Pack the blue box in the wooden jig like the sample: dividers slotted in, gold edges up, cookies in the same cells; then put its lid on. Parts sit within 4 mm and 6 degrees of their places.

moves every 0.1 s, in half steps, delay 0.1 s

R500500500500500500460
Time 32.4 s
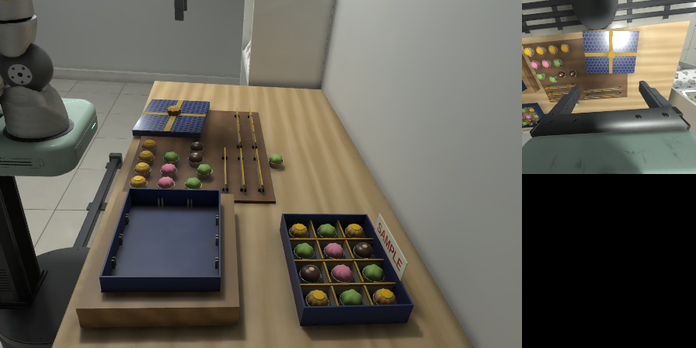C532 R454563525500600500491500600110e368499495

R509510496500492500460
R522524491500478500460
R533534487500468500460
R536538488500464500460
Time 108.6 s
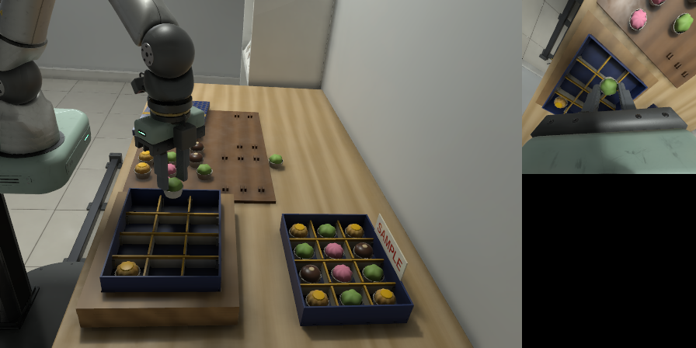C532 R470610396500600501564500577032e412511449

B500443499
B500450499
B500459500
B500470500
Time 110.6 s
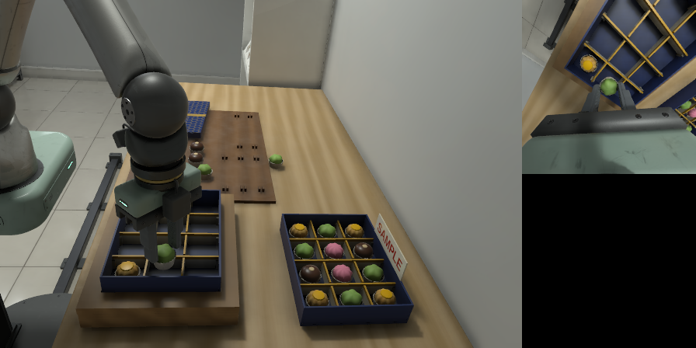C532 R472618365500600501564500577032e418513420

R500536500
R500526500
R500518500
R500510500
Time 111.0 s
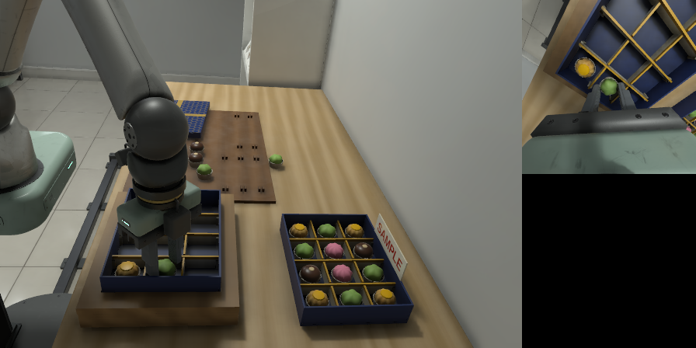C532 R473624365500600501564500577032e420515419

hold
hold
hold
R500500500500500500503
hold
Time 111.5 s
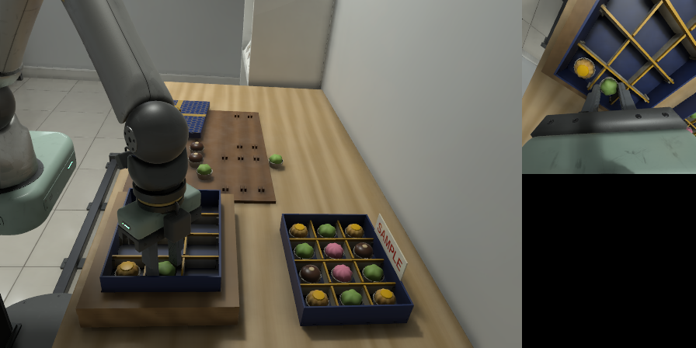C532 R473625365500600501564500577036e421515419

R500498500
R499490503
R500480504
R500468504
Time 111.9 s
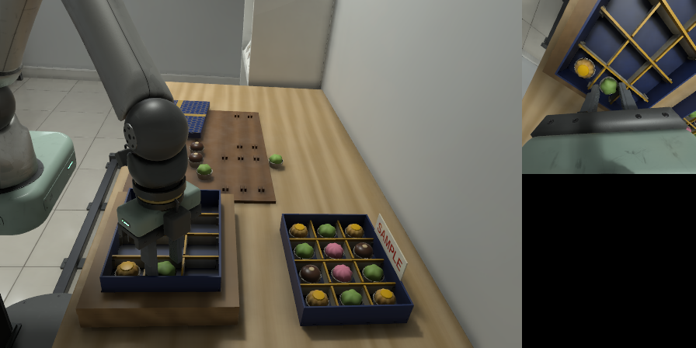C532 R472622365500600501564500577035e419515420

R497460510
R488464535
R480474562
R471484583
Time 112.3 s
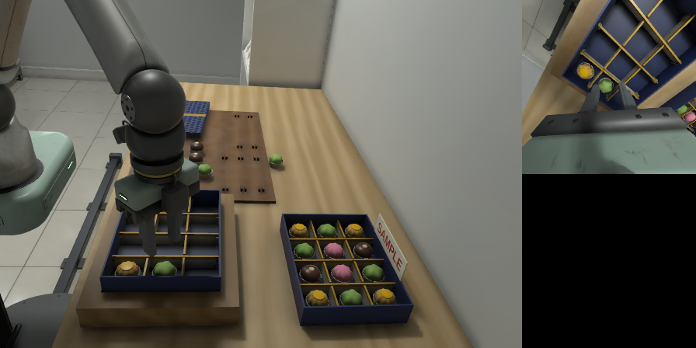C532 R470615373500600500564500577035e412510425

R468494593
R466498598
R466500598
R464500598
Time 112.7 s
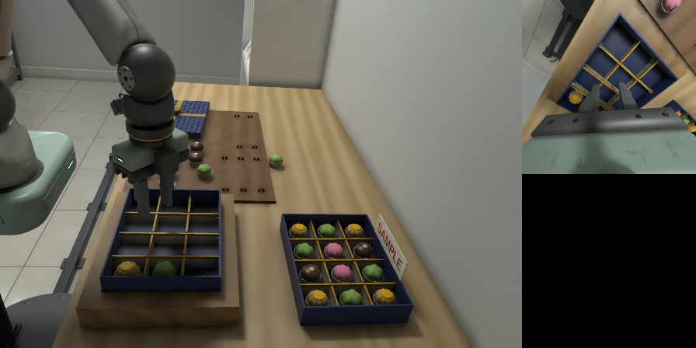C532 R464614391500600500564500577035e402505431

R466500598
R466500598
R466500598
R465500596
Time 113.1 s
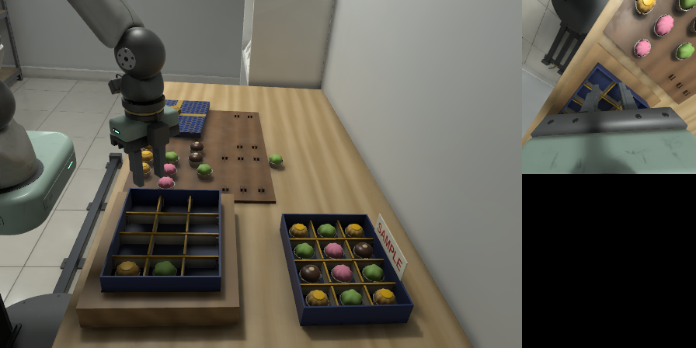C532 R456614413500600500564500577035e389501435

R465500596
R466506598
R465516596
R470532585
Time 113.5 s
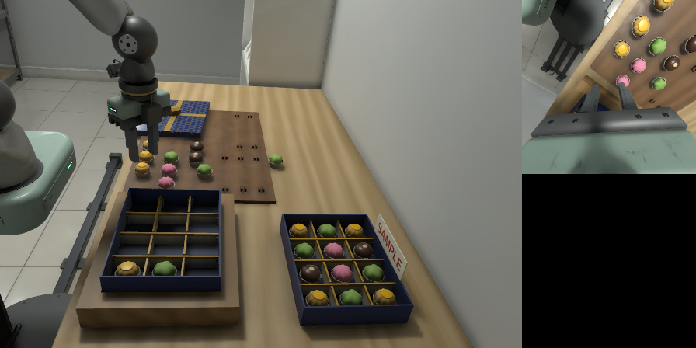C532 R448615435500600500564500577035e379500436

R474546571
R484548545
R493540520
R499524507
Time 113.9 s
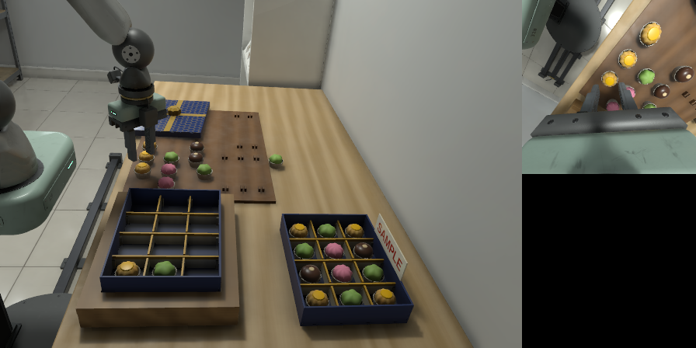C532 R444626448500600500564500577035e383500440

hold
hold
hold
R500518500500500500510
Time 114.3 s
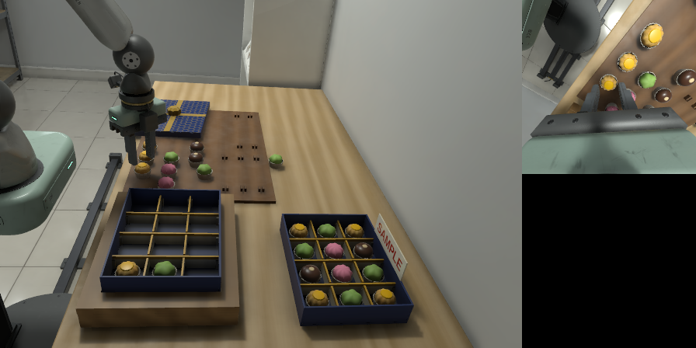C532 R444627448500600501564500577035e384500440

R500536500
R500534500
R497522499
R499510498
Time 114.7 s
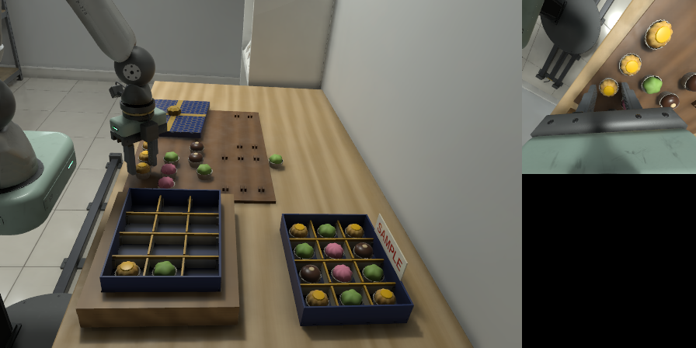C532 R444633448500600501564500577045e389501442

R500504500
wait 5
R501500502
hold
hold
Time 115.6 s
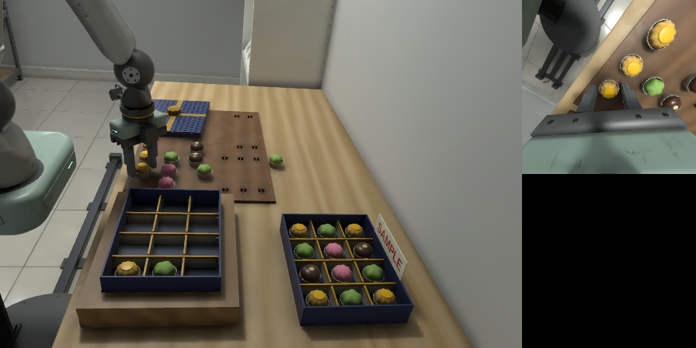C532 R443634448500600501564500577045e391501442

hold
R500500500500500500497
hold
R500500500500500500497
hold
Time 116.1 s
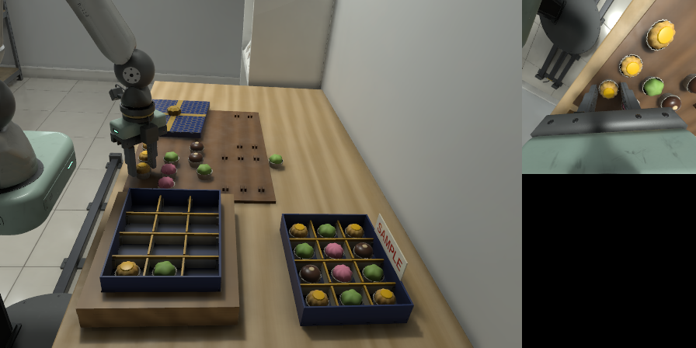C532 R444634448500600501564500577040e391501442

R500500500500500500497
hold
R500500500500500500497
hold
hold
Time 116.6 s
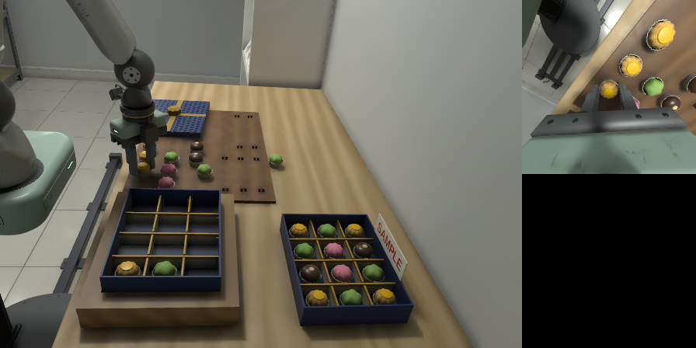C532 R444634448500600501564500577035e391501442

R500500500500500500497
R500492500
R500482500
R500466500
R502450499500500500497
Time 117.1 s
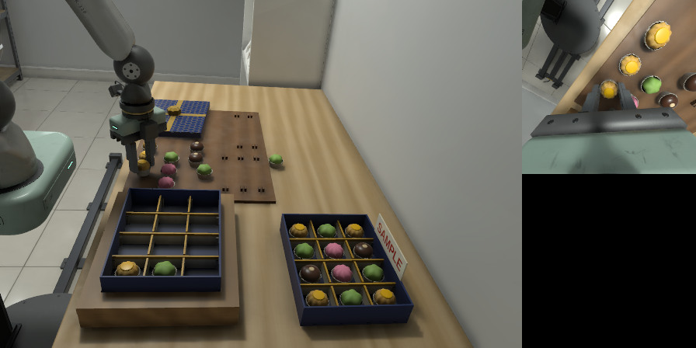C532 R443631448500600501564500577033e389501442

R504438490
R513432473
R526442451
R538462429
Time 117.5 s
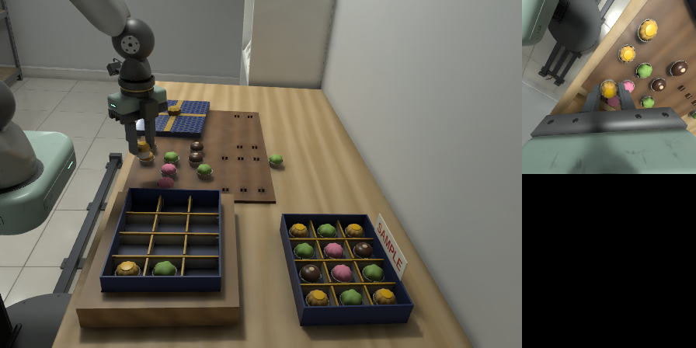C532 R446616442500600501564499577032e377499437

R547480414500500500497
R548492410
R548500410
R548502410
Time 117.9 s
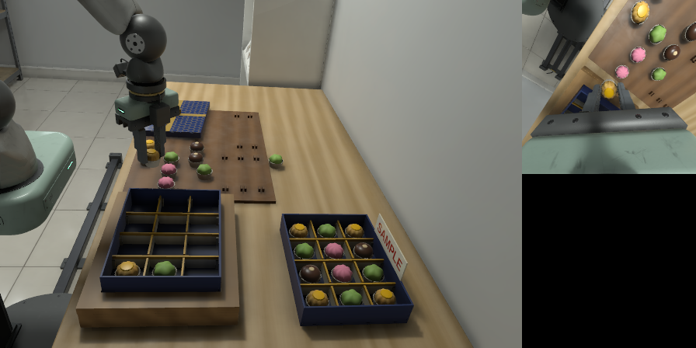C532 R457613423500600501564499577031e386500437

R548500410
R548500410
R548500410
R547500408
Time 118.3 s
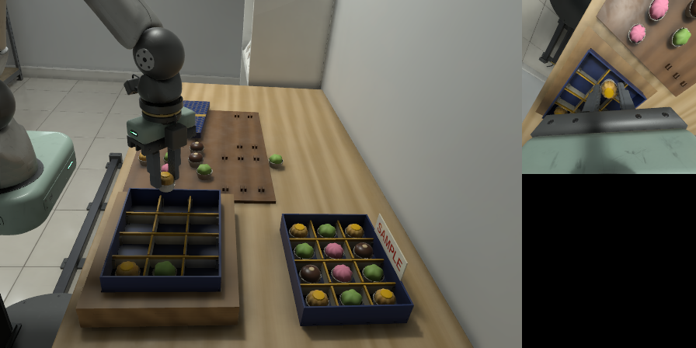C532 R467613403500600501564499577030e399504434

R547500408
R550502409
R548502410
R548504410
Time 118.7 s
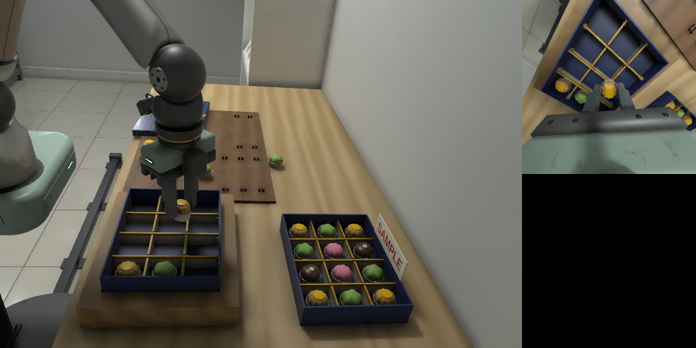C532 R478613383500600501564499577030e414510427

R545508418
R538516429
R526528451
R513540478
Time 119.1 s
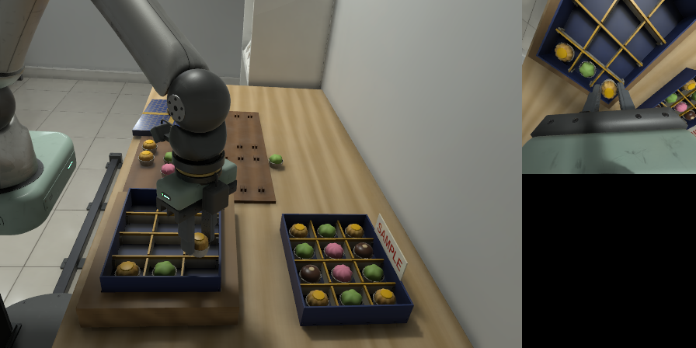C532 R486617367500600501564499577030e424518419

R503542497
R498538501
R500530500
R500522500
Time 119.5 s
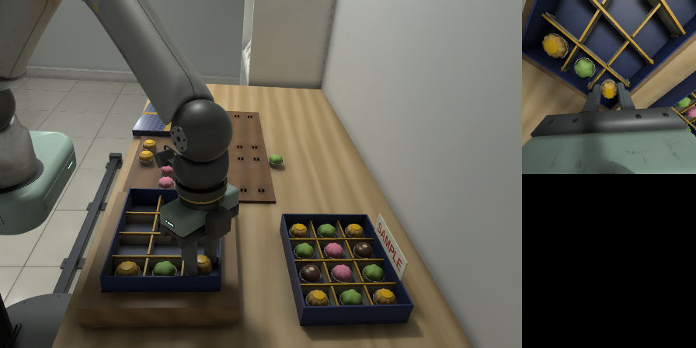C532 R486625366500600501564499577030e427520418

R500514500
hold
hold
hold
R500500500500500500506
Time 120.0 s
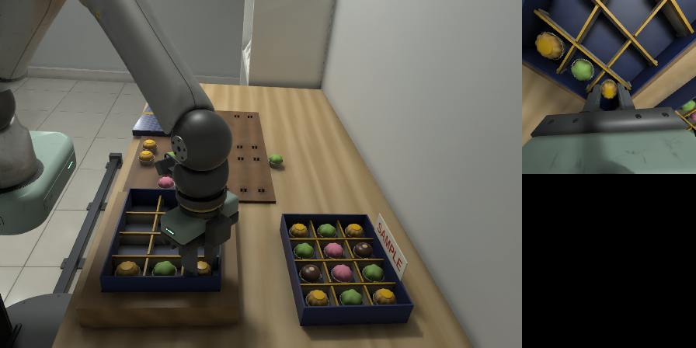C532 R486627366500600501564499577030e428521417

hold
hold
hold
R500494500
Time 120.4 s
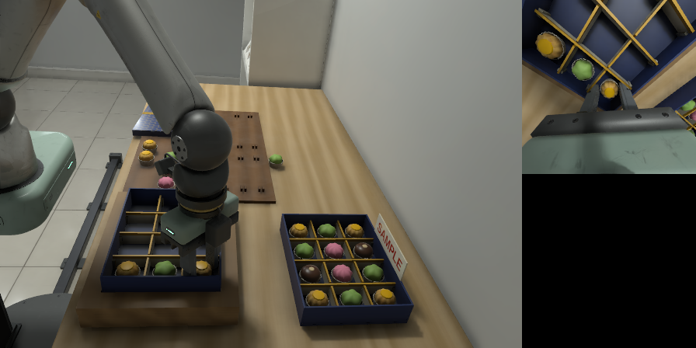C532 R486627366500600501564499577036e428521417

R500482500
R497468503
R492456507
R488454524
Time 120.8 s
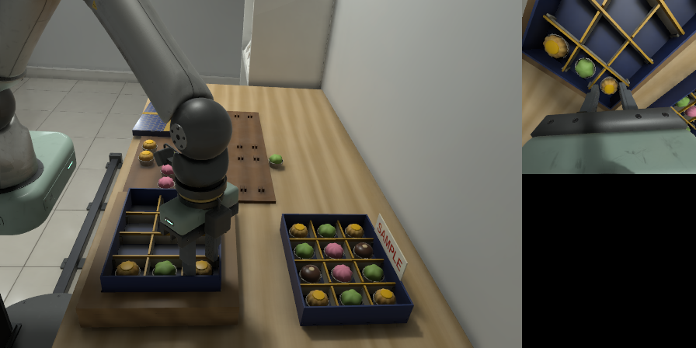C532 R486621367500600501564499577036e425519419

R487464555
R487480581e470472549
R487490596e469474551
R486496600e464474545
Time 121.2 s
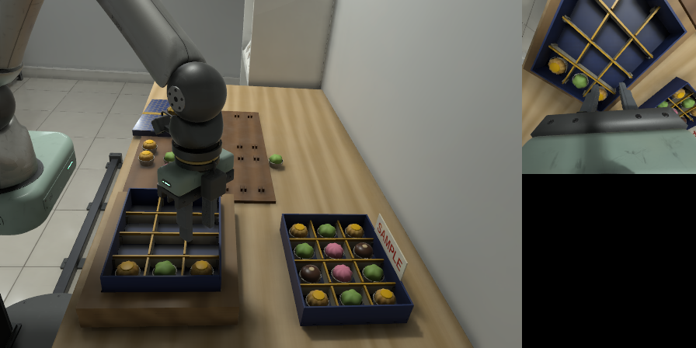C532 R483615380500600501564499577036e420514425

R486498600e464478538
R486500600e464480534
R484500601
R484500601
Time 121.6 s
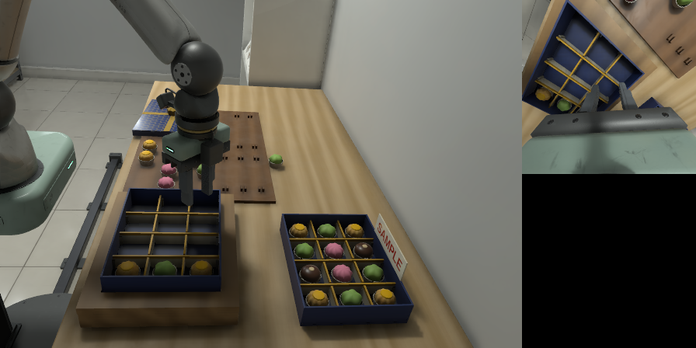C532 R480615406500600500564499577036e410507436

R487500602
R487500602
R484500601
R484500599
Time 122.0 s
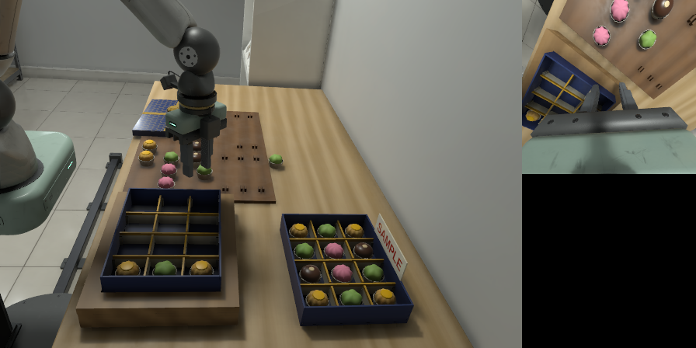C532 R477615428500600500564500577036e403505442

R486500600
R486504600
R486510600
R486522594
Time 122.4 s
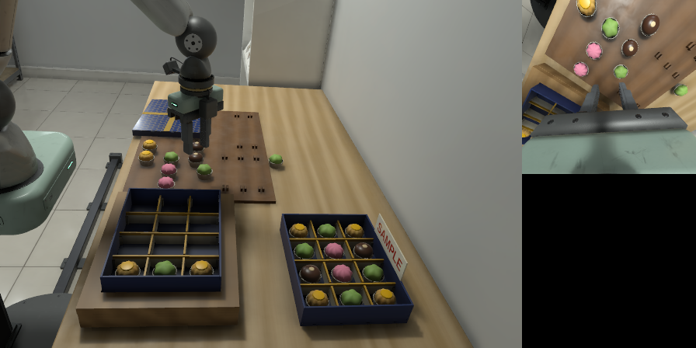C532 R474616450500600500564500577036e400504447

R487536585
R491544564
R496544534500500500500
R498532512
